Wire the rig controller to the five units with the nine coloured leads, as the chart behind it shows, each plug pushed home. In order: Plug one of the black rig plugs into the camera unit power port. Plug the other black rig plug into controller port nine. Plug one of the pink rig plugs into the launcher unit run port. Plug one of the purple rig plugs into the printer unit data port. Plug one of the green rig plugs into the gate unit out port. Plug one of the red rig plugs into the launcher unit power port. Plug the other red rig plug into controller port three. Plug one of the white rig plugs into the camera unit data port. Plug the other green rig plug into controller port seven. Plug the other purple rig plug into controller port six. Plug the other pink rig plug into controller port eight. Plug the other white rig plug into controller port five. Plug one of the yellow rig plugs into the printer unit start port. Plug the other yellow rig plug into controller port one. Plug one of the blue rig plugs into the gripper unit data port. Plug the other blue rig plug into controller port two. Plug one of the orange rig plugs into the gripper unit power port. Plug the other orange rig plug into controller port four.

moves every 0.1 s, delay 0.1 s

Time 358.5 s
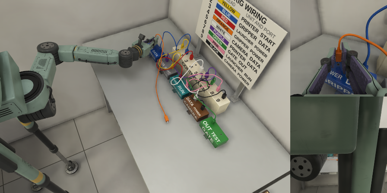C555 R515704488558520579581500441013e389685440

R500510501
R500509500
R500510500
R500512500
R500514501
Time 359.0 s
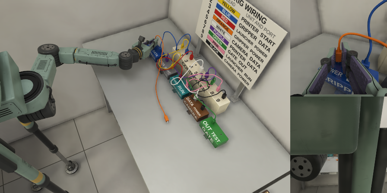C555 R515707488558519579581500441013e389688439

R500516501
hold
hold
R501505501498500502500
R501500501
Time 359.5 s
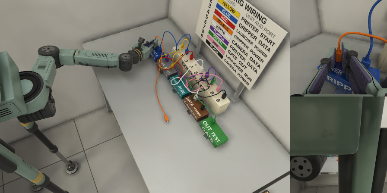C555 R515709488558518579581500441013e389690439

R501499501
hold
hold
R500500500500500500513
hold
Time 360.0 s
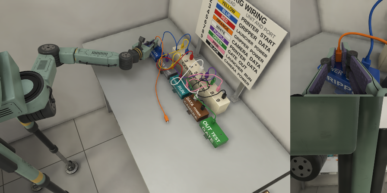C555 R515708488558521579581500441013e389688439

hold
R499501499
R495500494
R491496488499500501500
R486482482492500506500
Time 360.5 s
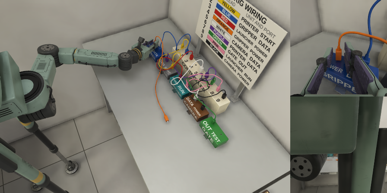C555 R514708486558521579581500441026e389688439

R482469477483499512500
R482459473477498517500e499448509
R484459470473497519522e513461507
R488462460471494519500
R490467451473490517500
